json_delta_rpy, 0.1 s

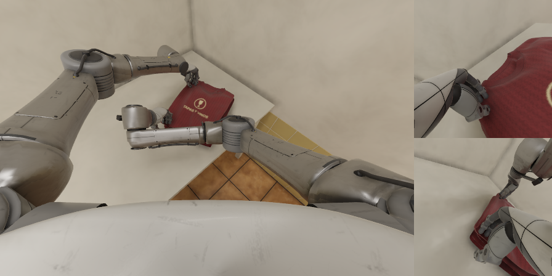R 527 219 80, -1 1 -100, 95 -31 -1, 39, tips 14 23 134, 25 77 135, 6 80 136, -11 79 131. L 816 86 80, -1 1 -100, -73 68 1, 15, tips 16 -37 134, 25 -68 136, 6 -68 136, -11 -68 131. Base. Head 0 60. Camera 121 1 675, 49 0 -87, 0 -100 0

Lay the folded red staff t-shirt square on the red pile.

{"right": {"grip": 0.37, "ring": {"ring_x": 0.0, "ring_y": 0.1, "ring_z": 1.1}}, "left": {"position": {"x": -0.3, "y": 1.1, "z": -0.1}, "grip": 0.17, "middle": {"middle_x": 0.1, "middle_y": -0.4, "middle_z": -0.9}}}
